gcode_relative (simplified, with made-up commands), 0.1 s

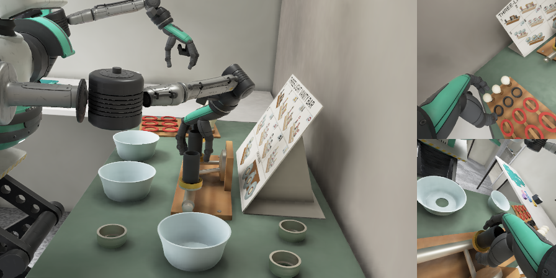R 503 122 81, 1 0 -100, -78 62 -1, 56, tips 15 10 124, 24 81 125, 6 81 125, -10 40 60, -21 39 54. L 422 606 227, 0 0 -100, -100 6 0, 55, tips 15 -11 124, 23 -82 125, 7 -81 125, -10 -40 66, -21 -39 59. Base. Camera 534 -945 457, 0 95 -30, 100 2 6

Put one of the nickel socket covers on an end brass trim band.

T1 G91 G1 X0.0 Y0.0 Z11.0 A0.0 B0.0 C-1.0 S70.3
T1 M100 (thumb) 0.0 -5.6 0.0
T1 M100 (index) 0.7 5.2 0.0
T1 M100 (middle) 0.0 5.6 0.0
T2 G91 G1 X0.0 Y0.0 Z0.0 A0.0 B0.0 C0.0 S55.6
